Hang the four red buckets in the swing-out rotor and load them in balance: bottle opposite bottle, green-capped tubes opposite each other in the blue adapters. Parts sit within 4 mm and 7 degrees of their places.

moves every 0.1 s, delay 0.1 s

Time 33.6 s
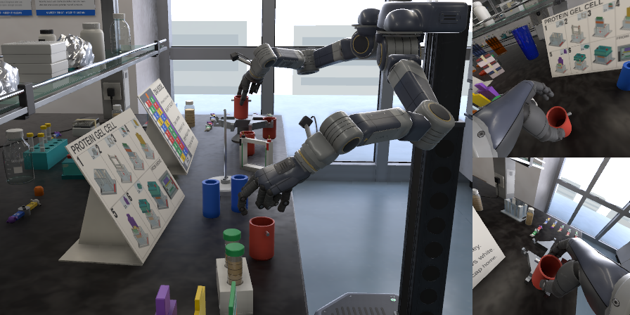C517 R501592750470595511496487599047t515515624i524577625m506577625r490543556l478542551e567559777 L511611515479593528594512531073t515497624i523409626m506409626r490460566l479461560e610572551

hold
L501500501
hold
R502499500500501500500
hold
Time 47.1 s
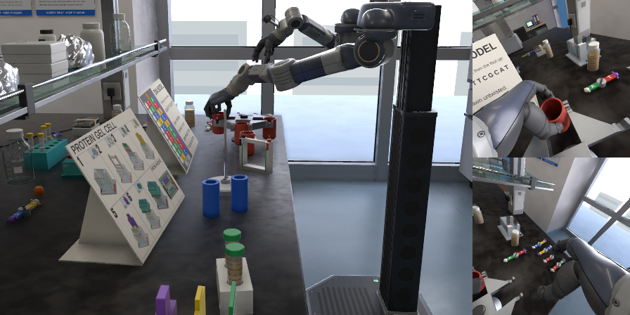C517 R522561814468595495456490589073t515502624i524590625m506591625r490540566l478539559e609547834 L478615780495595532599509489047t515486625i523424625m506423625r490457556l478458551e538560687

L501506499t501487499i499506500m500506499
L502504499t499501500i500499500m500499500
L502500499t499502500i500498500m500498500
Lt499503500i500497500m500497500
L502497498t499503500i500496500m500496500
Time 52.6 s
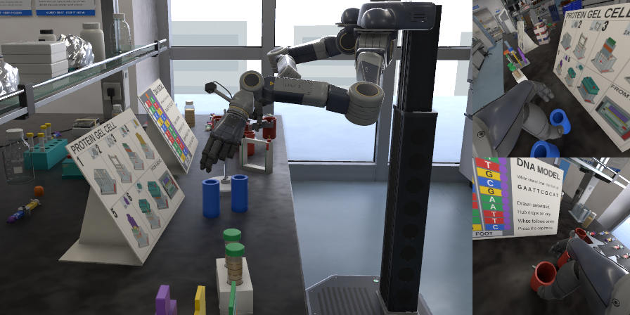C517 R507612724475595482425493566073t515502624i524590625m506591625r490540566l478539559e542558792 L480605576468595503524505597062t515492625i523414625m506414625r490460566l478461559e581566589

R501503501 L502510501
hold
L501499501500500500500
hold
L501498501
R501499501
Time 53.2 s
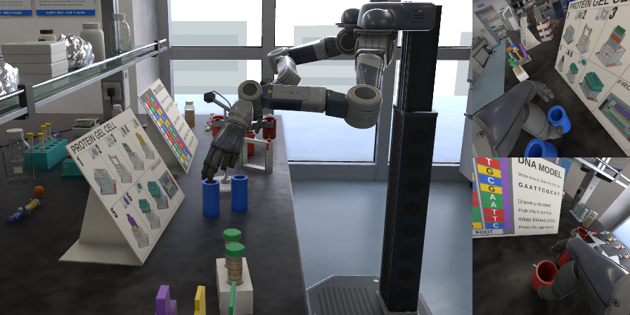C517 R506613724475595482425493566073t515502624i524590625m506591625r490540566l478539559e542559792 L480609576468595501521506598062t515492625i523414625m506414625r490460566l478461559e580568590

R501499502
R501499503
hold
hold
hold
R501504501t500507500i500495500m500495500
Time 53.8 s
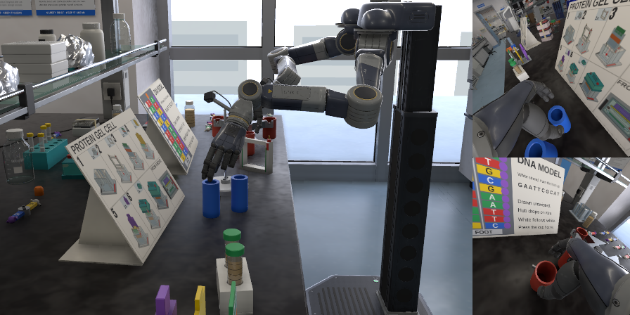C517 R506613724475595482425493566073t515502624i524590625m506591625r490540566l478539559e543559793 L480609576468595501521506598062t515492625i523414625m506414625r490460566l478461559e580568590

R501510501
R501514501m500495500
R501514501t500505500i500495500m500495500e501504499
R501511501t500505500i500495500m500495500e501503500
R502507501t500505500i500495500m500495500e501503500
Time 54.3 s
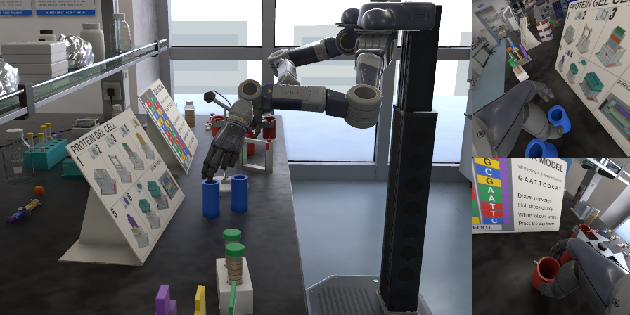C517 R506619724475595482425493566058t515510624i524584625m506584625r490540566l478539559e543561792 L480609576468595501521506598062t515492625i523414625m506414625r490460566l478461559e580568590

R501503501t500504500i500495500m500495500e500501500
Rt500499500i500495500m500495500
Ri500500499m500495500
Rt501508500i500497500m500497500
Rt502528495i499489498m500491497r500500497l501501498
Rt504543488i498480496m500483494
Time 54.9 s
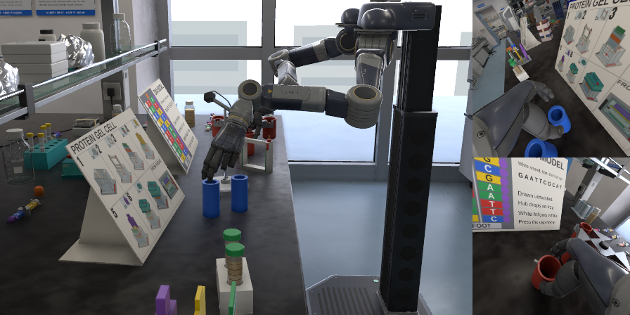C517 R506620724475595482425493566051t515512624i524579625m506578626r490540566l478539559e543562792 L480609576468595501521506598062t515492625i523414625m506414625r490460566l478461559e580568590

R501498501t504545485i498477495m500479493r500500497l501501497
R501495501t504545484i498475494m500477492r500500497
R501487501500501500500r500500497l500500498
R502477502500503500500r500500497l500500498
R502466505500506500500r500500497l500500498e495488499
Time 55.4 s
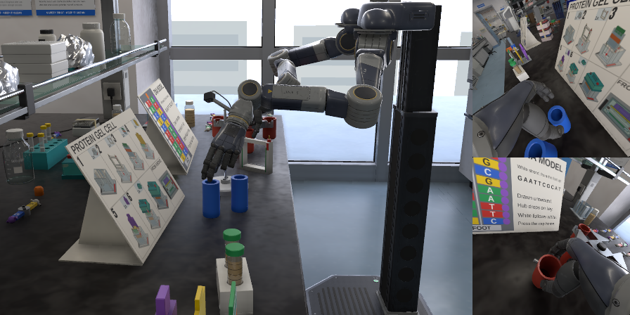C517 R506617724475595483426493567047t514515624i525578625m507578625r490540561l479540555e543561792 L480609576468595501521506598062t515492625i523414625m506414625r490460566l478461559e580568590

R501457510500510501500e494484499
R502455519500513501500t506545484r500501497l500501498e497483505
R502458529500514500500e498468510
R501465538500515500500e502457520
R501472545500515500500r500501499l500501498e509453526
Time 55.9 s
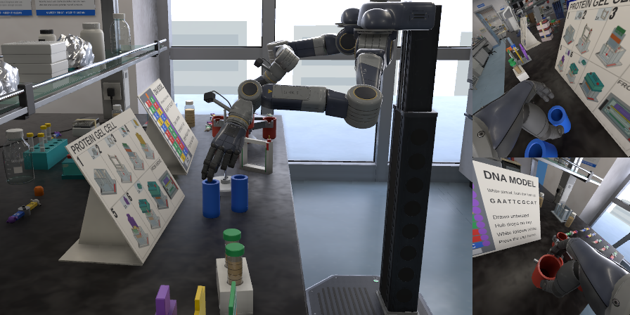C517 R507595735471595488442493581047t515515624i525578625m507577625r490541557l478541552e541550794 L480609576468595501521506598062t515492625i523414625m506414625r490460566l478461559e580568590

R502480549500514500500e516450528
R502487551500513500500e522455528
R502492552500512500500r499501499e527470529
R502496553500511500500e531488532
R501498554500511500500e531497528
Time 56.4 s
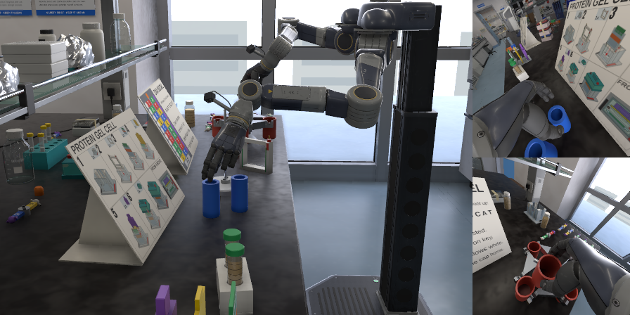C517 R507587762469595495464493593047t515515624i525578625m507577625r490542556l478542551e551527810 L480609576468595501521506598062t515492625i523414625m506414625r490460566l478461559e580568590

R501500553500512500500e531498526
R501501553500512500500e531499523
R502502552501511500500e530499520 L501499500
R502505548501511500500e525500515
R501507542500510500500e519502510
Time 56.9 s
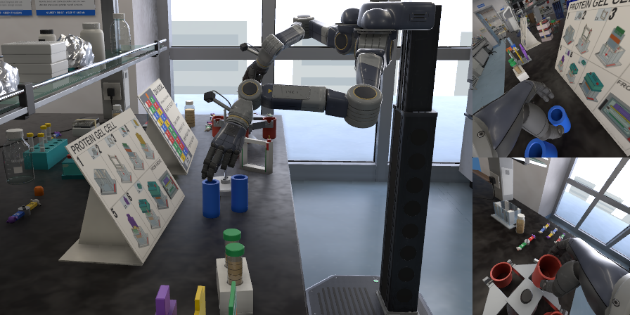C517 R507588791469595502485493599047t515515624i525578625m507577625r490542556l478542551e569526824 L480609576468595501521506598062t515492625i523414625m506414625r490460566l478461559e580568590

R501509529500508500500t507545484i496475494r500501500e511503506
R502509517500506500500
R501506507
R501501502
hold
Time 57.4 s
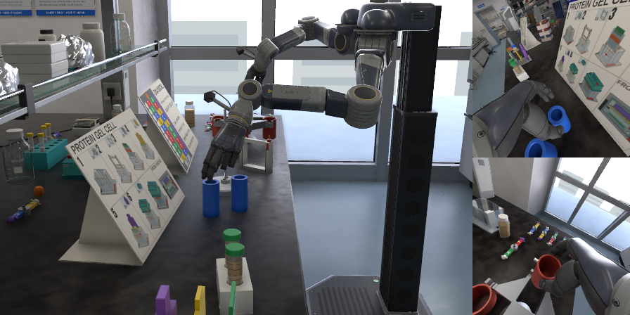C517 R507593803470595505496493600047t517515624i524578625m507577625r490543556l478542551e575528828 L480609576468595501521506598062t515492625i523414625m506414625r490460566l478461559e580568590

Rt504546483m499479493
hold
hold
R501499499
Rt503545483
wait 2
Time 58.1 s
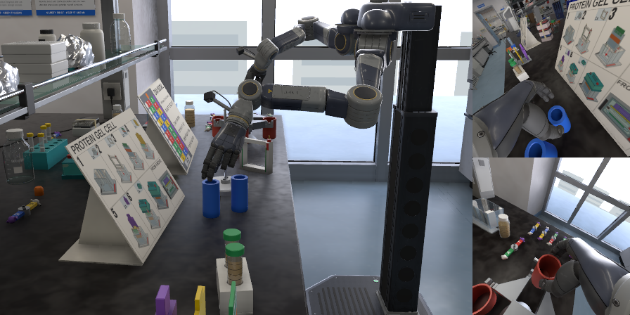C517 R507592803470595505496493600047t517515624i524578625m506577625r490543556l478542551e575528828 L480609576468595501521506598062t515492625i523414625m506414625r490460566l478461559e580568590

R503504500500501500500 L501504500t500496500i500506501m500505500
R503509500 L501509500
R502511500 L501513500t500496500m500505500
R502512500t502545484 L501514500t500496500i500505500m500505500
R502514500 L501511500t500496500i500505500m500505500
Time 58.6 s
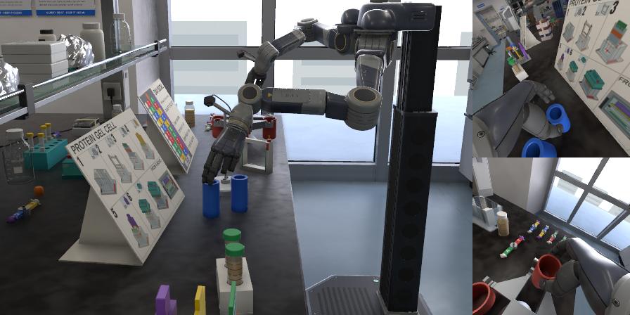C517 R508596803470595506497493600047t517515624i524578625m506577625r490543556l478542551e575530828 L480612576468595501521506598054t515488625i523420626m506418625r490460566l478461559e580570591

R501518500e495510498 L501507500t500496500i500505500m500505500
R501523500e494511497 Lt500496500i500506500m500505500e498497500
R501527500e493513497 Lt500496500i500506500m500505500
R501526500 Lt500496500i500503500m500505500
R502523500 Lt500500499i500501500m500505500
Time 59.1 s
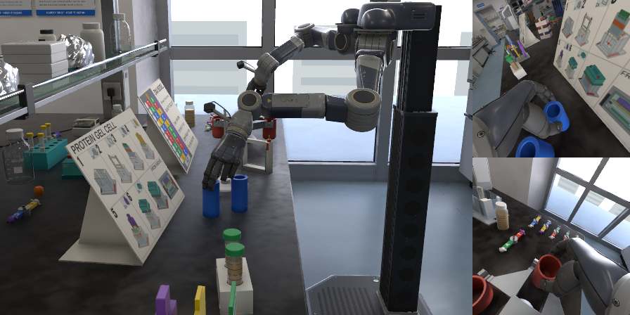C517 R508608803470595506497493600047t514515624i524578625m506577625r490543556l478542551e572536827 L480616576468595501521506598042t515484625i523427626m506426625r490460566l478461559e581571592

R502517500 Lt500492499i500506499m500503499
R501513500t503535490i498481496m500483495 Lt502475494i499515496m500511496r500499498l501500498
R501507500t501512498i499494499m500494499 L501498500t503465490i498518495m500514494r500500497
R501503500t500499500i500501500m500501500 L501495500l501500497
Rt500498500i500502500m500502500 L501486500500501500500i498518495m499514495r500500497
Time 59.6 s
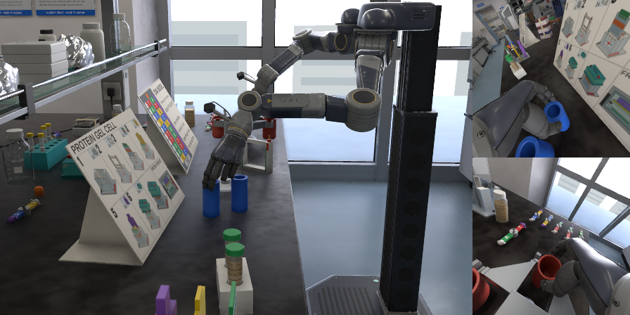C517 R508617803470595506497493600048t514515624i524579625m506578625r490543556l478542551e571542826 L480616576468595501521506598038t515482624i524429626m506429625r490460564l479461558e581571592

R502500500500500499500t500497500i500503500m500503500 L501476501500503500500r500500497l500500498
R501498500t500497500i500504500m500504500 L500464504500506500500r500500497l500500498
R501496500t500490500i500511500m500510500r500498503l500498504 L499456508500509500500t504463488i497520494m500516494r500500497l500499498e500480491
R501493501t500493500i500508500m500507500r500499503l500499503 L497452516500511500500t505459485i497522493m500518493l500499498e498477491
R501491501t500497500i500503500m500503500r500498506l501498506 L495453524500512500500t505455482i497525492m499520492r500499497l500499498e493478494
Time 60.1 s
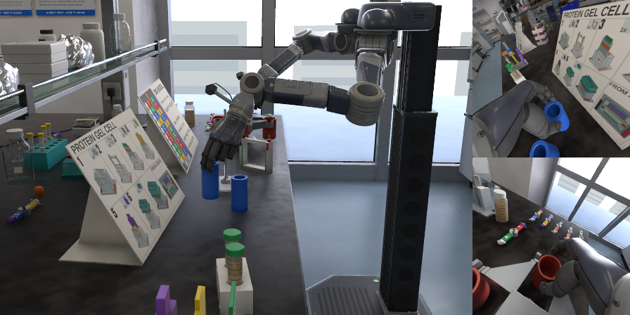C517 R508617803471596506497493600061t514509624i524585625m506584625r490543557l478541551e571542826 L479601577469595504529506595037t515482624i524429626m506429625r490460560l479460554e581565589

R501487501i500497500e501491501 L492459534500512500500l500499498e488482498
R501484501t501505500i500496500m500496500r500499506l501499505e502488501 L490467541500512500500l500499498e484485501
R501481501500498500500t501506500i500495500m500495500e504487502 L489476546501511500500r499499499e481488504
R500478501500497501500i500495500m500495500e506486503 L488483549501510500500e478491507
R496476503500496501500t500505500i500495500m500495500e507485503 L487490551500510500500e475494510
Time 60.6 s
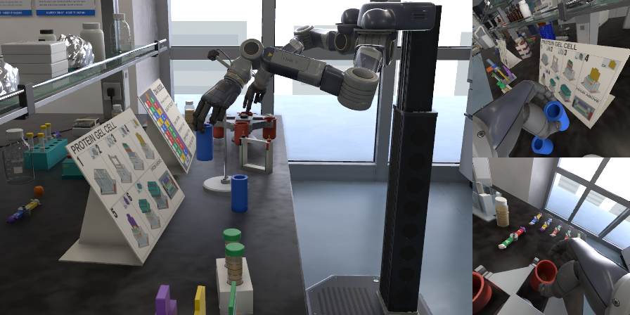C517 R507609803471596505496493600061t515509624i524586625m506585625r490540565l479539559e573537827 L474581597470595511550506587037t514481624i525429626m505429625r490459557l478459551e575555588

R491476507500495500500t500504500i500498500m500498500e506485502 L487495552500509500500t507456483r500499499e474496512
R485481510500494500500t501518498i499491499m500491498r500500498l500500499e505488501 L487497552500508500500e474497514
R480487513500495501500t500505500i500497500m500497499r500499500l500499500e502492500 L488498552500508500500e472497517
R478493514500495501500t500497500i500499500m500501500r500500501l500500501e499497499 L488499552500508500500e473498518
R477497515501495501500m500504501l500500501e497500498 L489499552500508501500e474498520
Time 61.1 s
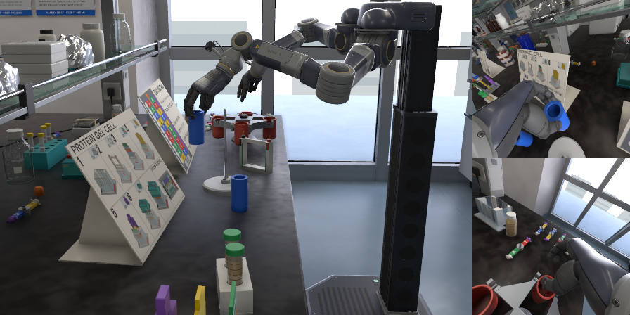C517 R501598807470595503487493599039t516522624i523577625m506576624r490540565l479539559e576530828 L467579626473595515564506577037t515481624i525429626m505430625r490458556l478459551e561553595

R476499515501496501500i500502500e495501498 L493499553501508501500e475497521
R477500515500496501500e494503497 L496499553501509500500e477497521
R477499515500496501500e494503497 L499499553500509500500e478498522
R477498514500496501500e493503497 L502499553500509500500e479498523
R477499514501496501500e492504496 L505499552500510500500e482498522
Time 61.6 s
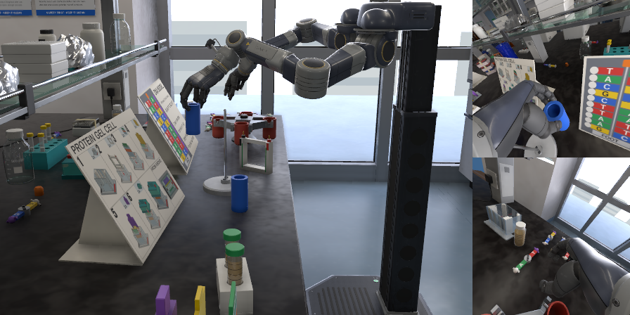C517 R487598815469595501479492597051t515514624i523580625m506580625r490540566l478539560e574530827 L462579656475595520575506565037t515481624i525429626m505430625r490458556l478459551e547551606

R477499514501496501500e491505496 L508499552500510500500e483499523
R477499514500496501500e490505495 L512499552501510501500e484500524
R476499514500496501500e490505494 L516499551501511501500e486499523
R477499514500496501500e489506494 L519499549500511500500t506455482i495526491r500499500e487498522
R477498514501496501500e488506493 L521498548500511500500e487499525
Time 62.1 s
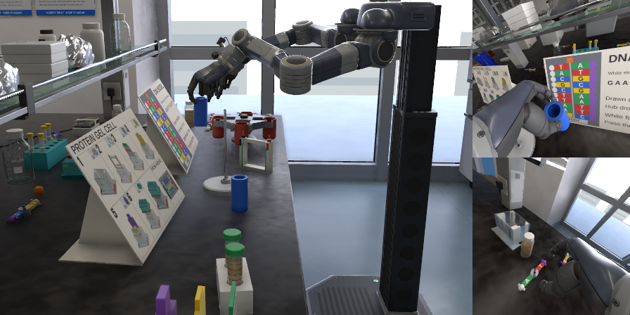C517 R473598823468595498471492595051t515514624i523580625m506580625r490540566l478539560e569532825 L467579685479595524587506550037t515481624i525429626m505430625r490458556l478459551e538550618

R477498514501496501500e487507492 L524499548501511500500e489500524
R476499513500496501500e486507491 L526499547501510500500e490500524
R477499514500496501500 L526499546500510500500e490499526
R477499514501496501500 L526499546500511500500e490498529
R477499513501496502500 L527500546500511500500e492500528
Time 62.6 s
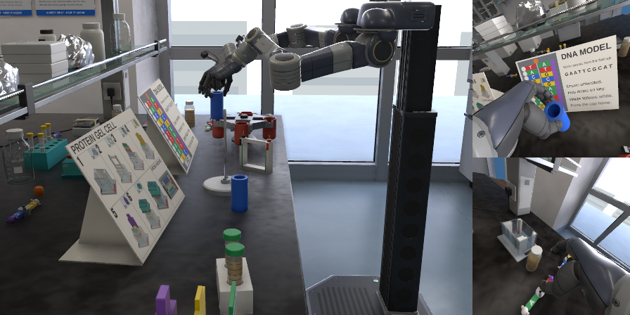C517 R459598832468595496463491593051t515514624i523580625m506580625r490540566l478539560e563535821 L480578712485595528595506531037t517481624i522429626m504430625r490457556l478459551e532550632

R477499513500496502500 L527501545501511500500e493499531
R479499512500496501500 L526503545501511500500t503455482i498526491e495501530
R483502509501496501500 L526505545500512500500e496501531
R487503507501497501500 L524509541500512500500e498503528
R491506506500498501500 L521512535501510500500e500506523
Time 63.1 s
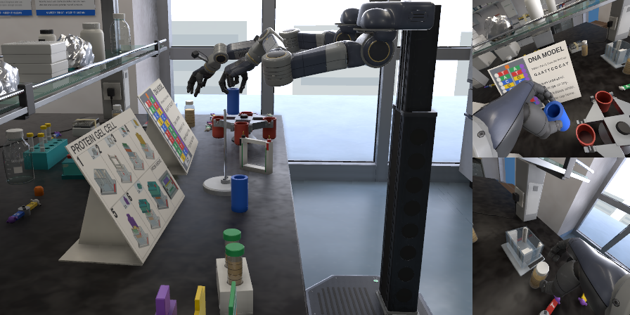C517 R446599839466594494456490589051t515514624i523580625m506580625r490540566l478539560e554540814 L494580739491595530599506510037t516481624i522429626m504430625r490457556l478459551e528549648

R495505503500498501500 L515514523501508500500
R498504500 L508514511500506500500
R500502498 L503508503
L502501500501501500500t502455482
R502498499501500500500
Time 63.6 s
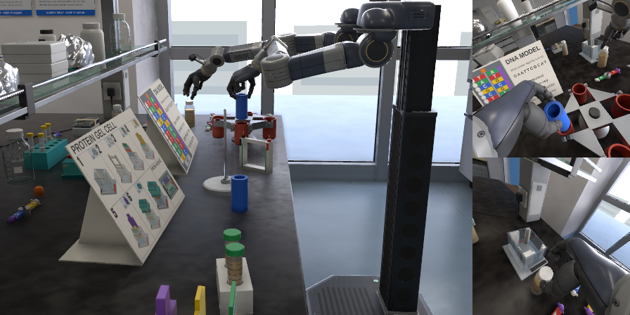C517 R443602841466594492454490588051t515514624i523580625m506580625r490540566l478539560e551544809 L501587751496595531600506497037t516481624i522429626m504430625r490457556l478459551e529553655

hold
hold
R502499499
R503498498
hold
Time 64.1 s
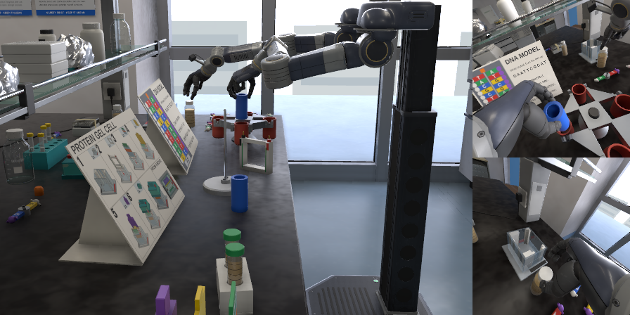C517 R443602841466594493453490588051t515514624i523580625m506580625r490540566l478539560e550544809 L501587751496595532600506496037t514481624i522429626m504430625r490457556l478459551e529553655

hold
hold
R502504498t500506500i500495500m500495500 L500504498499500500500
R502509498 L499509498498500499500
R502512498m500495500 L500511499
R502513498t500504500i500496500m500495500 L501512499
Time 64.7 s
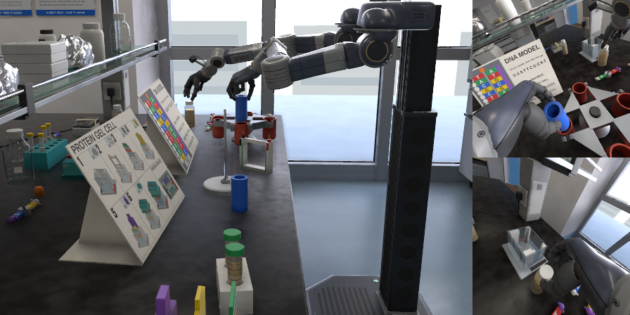C517 R443604841466594493453490588043t515518624i523576625m506576625r490540566l478539560e551545809 L501589750496595530600505496037t514481624i522429626m504430625r490457556l478459551e529554655

R502511498t500503500i500496500m500495500 L501515498e501505499
R501506498t500503500i500496500m500495500 L501517498
R502502498t500504500i500496500m500495500 L501521499
Ri500496500m500495500 L501524499
Rt499499500i500496500m500501500 L501524499
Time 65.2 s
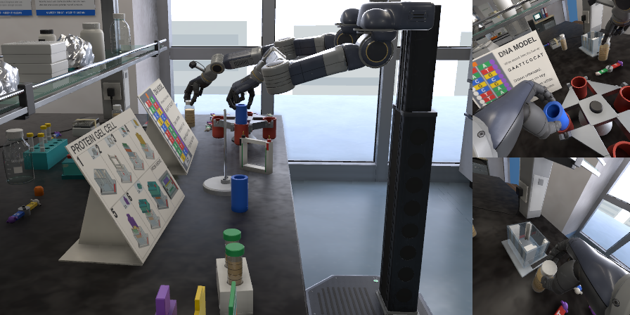C517 R443609841466594493453490588033t516522624i523571625m506569625r490540566l478539560e550548808 L500599750497595530600505496037t514481624i522429626m504430625r490457556l478459551e530558655

Rt500501500i500501500m500499500 L501522498e503509499
Rt501518496i499494499m500492497r500500498l501500498 L501517498
Rt503535488i498486495m499483493r500500497l501500497 L501512499t503466490i499519495m501515495
R502497499t505543481i498478493m499478490 L501507499t501488498i500507499m501505499
R502495499r500500497l501500497 L501503499t500501500i500499500m500499500
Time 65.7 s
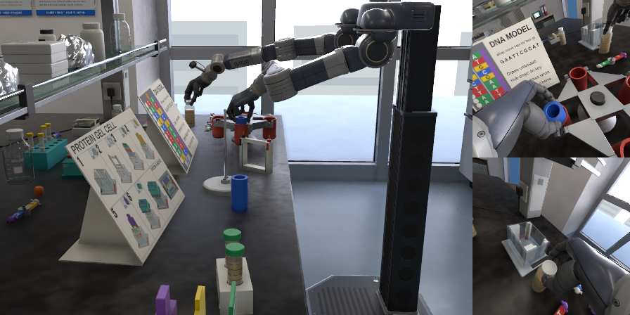C517 R443609841466594493453490588029t516525624i523569625m506568625r490540564l479539558e550548808 L500610750497595530600505496037t514481624i522429626m504430625r490457556l478459551e532563655

R502492499t504541481i497478493m500477490r500500497 Lt500502500i499498500m499498500
R502490498t503535486i497482494m500480492l501500498 Lt500502500i499496500m499497500
R502487498t502530489i498485495m499483493r500500497l500500498 L501499499t500503500i499496500m500496500
R502483498500499500500t503532488i498484495m498482493l500500498 L501496499t501508499i501490500m501488500r500502503l500500503
R502480497t504536485i497482494m498480491r500501497l500500498 L502487498500499500500t501505500i501493500m502491500r500503504l500501503
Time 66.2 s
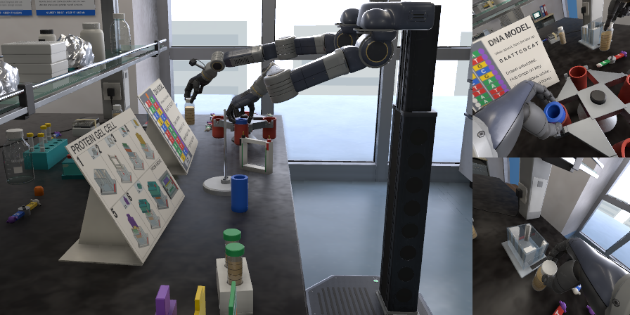C517 R443606841466594493454490588028t515525624i524568625m507568625r490540561l479539555e551546809 L500611750497595530600505496045t514486624i522425626m504426625r490457556l478459551e532564655

R503478497500499501500t505540482i497480493m499478490l500501498 L503478495500497500500t501501500i502497500m502496500r500502506l501502506
R504476495t505542481i497479493m499477490r500501498e504487505 L505472484500493500500t501502500i501496499m501496500e496488494
R506475494500498500500e504485505 L507471471500489500500l500500503e496487486
R506474491r500501499l500501499 L509476459500487500500i500496500r500500502l500500502e499493478
R507475489500498500500 L511483452500487500500r500500502l500500502e503500472
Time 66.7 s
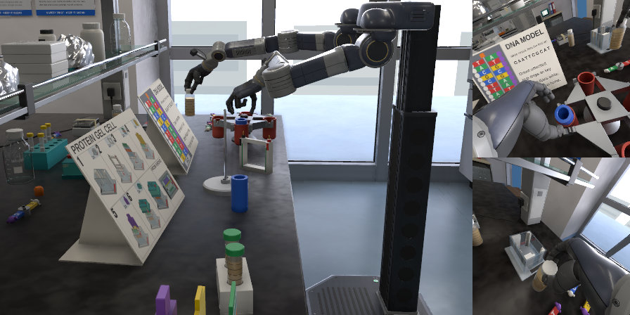C517 R444595839466594492451490587027t515525624i523568625m505568625r490541557l479540552e553540813 L502600744493595529600505507060t515491624i523416625m506416625r490460563l479460557e531559651

R508476487 L511489448500487500500r500500502e506503468
R510478485500498500500r499501499l500501499 L512494447500488500500r500500502e508503465
R511480483 L512497447500488500500e511505464
R512482482500498500500 L512498447500488500500e514506464
R512485480 L512500447500489500500e517505463
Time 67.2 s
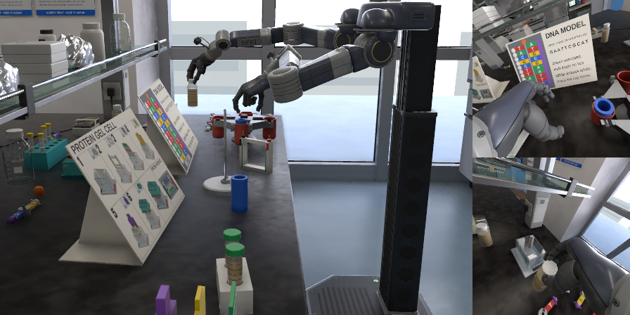C517 R448583832466594491449489585027t515525624i523568625m505567625r490542556l478542551e559532818 L507594716486595528595505530063t515492624i523414626m506415625r490460566l478460559e534560633

R513488479499498500500 L511500447499489500500e519504462
R513489478 L509500446499489500500e524504462
R514491478500499500500 L508500446500489500500e529504460
R514493477500498500500 L507500447500489500500e531501461
R514495477 L505500447500489500500e535500463
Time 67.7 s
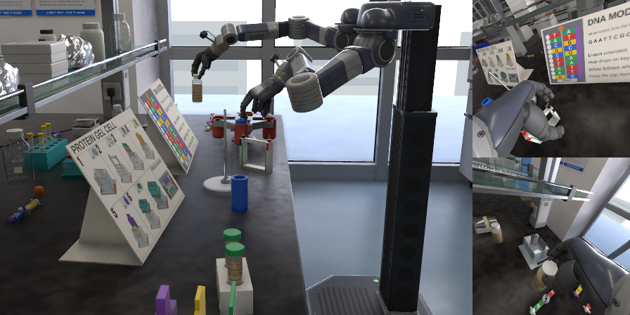C517 R455577821466594490446490584027t515525624i523568625m505567625r490543556l478542551e564526821 L512594687480595525587506550063t515492624i523414626m506415625r490460566l478460559e547563612

R514496477500499500500 L502500447500489500500e539499465
R514498478500498499500 L501500447499489499500e540497468
R514498477 L500500447499489500500e542497472
R514498477500499500500e502503502 L498500448500489500500e543497476
R514499478500499500500e501510503 L496499448500489500500e541496481
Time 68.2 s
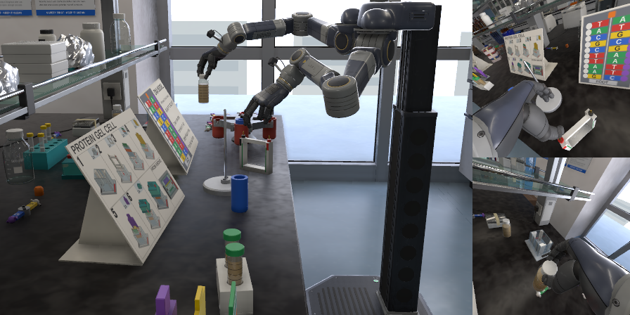C517 R462575809467594489444490582027t515525624i523568625m505567625r490543556l478542551e567523822 L513594658475595520574506567063t515492624i523414626m506415625r490460566l478460559e569562593

R514500478500499500500 L494499448500489500500e538495485
R514500478500498500500 L492499448500489501500e534496490
R514501478 L491499449499489501500e529497492
R514501478500499500500 L491500449499489500500e522496495
R513501477500498500500 L490501449500489500500e519497496
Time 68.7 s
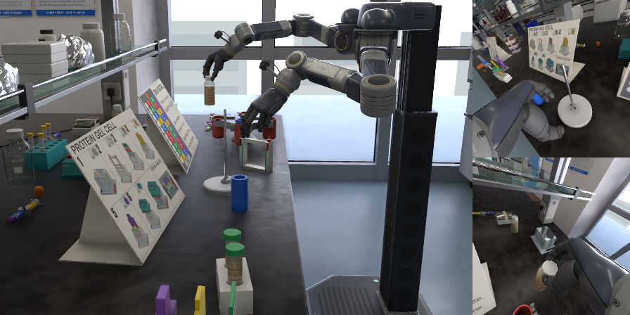C517 R469576796467594489442489581027t515525624i523568625m505567625r490543556l478542551e568524823 L508594629471595514559506581063t515492624i523414626m506415625r490460566l478460559e590560585

R513502478 L490502449500489501500e515498498
R513502480 L490504450500488501500e510500499
R512502482500499500500 L490508451500488501500e504502501
R510503485500498500500t504542480 L491512453499487500500e500504501
R508504488 L492518459499487500500e496507502
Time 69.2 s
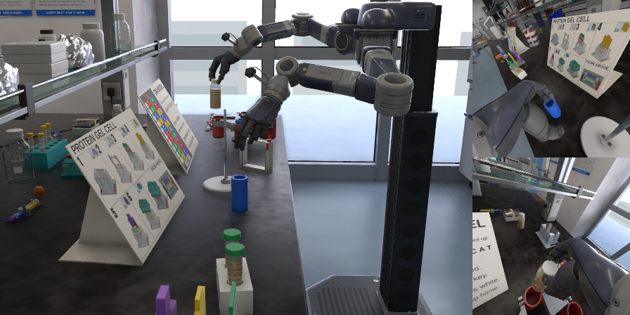C517 R476577785467594488440489580027t515525624i523568625m505567625r490543556l478542551e567523822 L502596600469595508540505592063t515492624i523414626m506415625r490460566l478460559e598559584

R507505491 L493523469499488501500e494511504
R505505494 L497523482499491501500e494512505
R503504497500499499500 L499518493500494500500e494509504
R502502499 L501509498500497500500e496504502
hold
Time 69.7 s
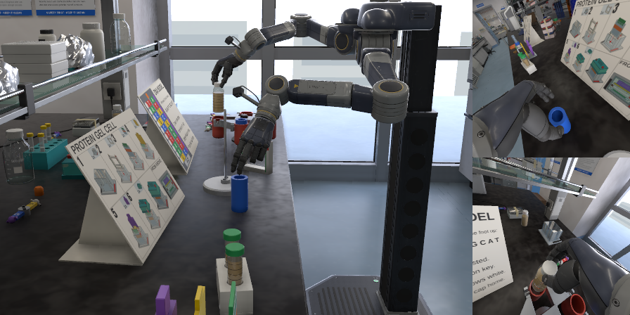C517 R478580780468594488439490578027t515526624i523568625m505568625r490543556l478542551e565524822 L499608585468595502521506598063t515492624i523414626m506415625r490460566l478460559e596564585

L502500501
hold
hold
hold
R501499501500500501500 L500499501
R501500502t503541481i498478492 L500499502
